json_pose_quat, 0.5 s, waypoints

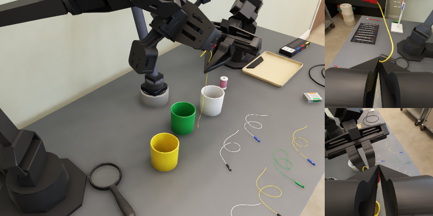R 292 -153 1169, 20 73 -65, 96 -29 -4, 0. L 277 -128 1094, 7 -86 -50, -100 -9 1, 0. Camera 562 -603 1422, -51 59 -63, 75 66 1
{"right": {"position": [0.292, -0.153, 1.169], "rotation": [0.262, -0.734, -0.536, -0.325], "gripper": 0.000}, "left": {"position": [0.277, -0.128, 1.094], "rotation": [0.340, 0.641, -0.583, 0.365], "gripper": 0.000}}

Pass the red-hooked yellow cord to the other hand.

{"right": {"position": [0.296, -0.185, 1.106], "rotation": [0.263, -0.736, -0.531, -0.328], "gripper": 0.020}}
